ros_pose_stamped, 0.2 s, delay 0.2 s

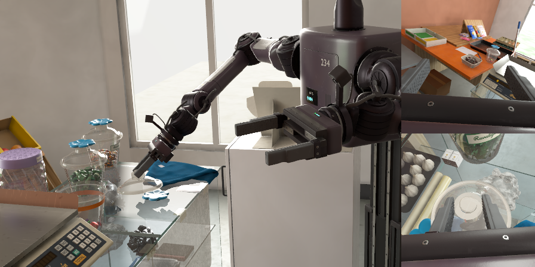R 521 -422 63, 75 -4 -66, -15 -98 -10, 39. L 514 447 376, 100 -2 -7, -2 -99 13, 110. Base. Camera 883 1260 638, -31 -91 -26, -94 34 -6
right_pose: {position: {x: 0.5205, y: -0.4221, z: 0.0630}, orientation: {x: -0.908, y: 0.089, z: -0.410, w: 0.016}}
right_gripper: {position: 0.0392}
left_pose: {position: {x: 0.5137, y: 0.4470, z: 0.3762}, orientation: {x: 0.731, y: 0.038, z: 0.679, w: 0.053}}
left_gripper: {position: 0.1100}
base: {forward: 0.0000, left: 0.0000, turn_left: 0.000}

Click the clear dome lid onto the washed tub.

right_pose: {position: {x: 0.5397, y: -0.3842, z: 0.1194}, orientation: {x: -0.906, y: 0.072, z: -0.417, w: 0.008}}
right_gripper: {position: 0.0338}
left_pose: {position: {x: 0.5136, y: 0.4471, z: 0.3763}, orientation: {x: 0.731, y: 0.039, z: 0.680, w: 0.053}}
base: {forward: 0.0001, left: -0.0001, turn_left: 0.000}
